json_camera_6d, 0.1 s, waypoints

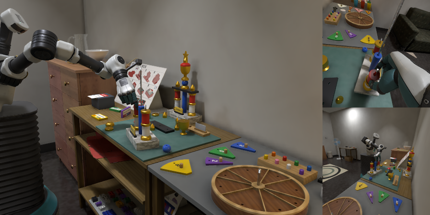R -109 -5 1288, 35 89 30, 17 26 -95, 16, tips 16 25 124, 16 67 125, 7 45 63, -11 42 56, -22 42 51. Base. Camera 1210, 0 -96 -27
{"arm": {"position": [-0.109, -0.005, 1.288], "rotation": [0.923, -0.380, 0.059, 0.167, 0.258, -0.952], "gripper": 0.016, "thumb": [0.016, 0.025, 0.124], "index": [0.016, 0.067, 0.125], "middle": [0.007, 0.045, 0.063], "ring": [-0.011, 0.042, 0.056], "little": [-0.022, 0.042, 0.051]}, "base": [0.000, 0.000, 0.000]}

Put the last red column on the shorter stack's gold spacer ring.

{"arm": {"position": [-0.131, 0.002, 1.294], "rotation": [0.923, -0.380, 0.061, 0.168, 0.255, -0.952], "gripper": 0.033, "thumb": [0.015, 0.011, 0.125], "index": [0.016, 0.082, 0.125], "middle": [0.007, 0.044, 0.068], "ring": [-0.010, 0.040, 0.058], "little": [-0.022, 0.041, 0.053]}, "base": [0.000, 0.000, 0.000]}
